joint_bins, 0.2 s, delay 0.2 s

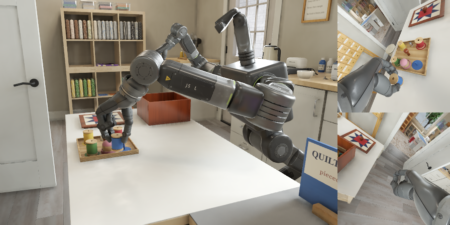R joints 130 86 -65 117 95 -101 31, 401 -395 194, 0 -1 -100, 100 1 0, 0, tips 33 78 94, 29 110 121, 6 40 64, -10 37 59, -22 38 55. L joints 111 57 -76 74 99 -72 -18, 640 354 78, 0 0 -100, -82 57 0, 25, tips 15 -26 124, 24 -65 126, 7 -66 125, -10 -43 56, -22 -42 51. Torso joints 119. Base. Camera 633 1053 328, -18 -95 -25, -98 19 0

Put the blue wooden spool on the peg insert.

127 128 127 128 128 129 128 0 128 128 128 128 128 128 128 128 128 128 128 128 128 128 128 126 119 130 134 135 125 116 26 128 128 128 128 128 128 128 128 128 128 128 128 128 128 128 129 128 128 128
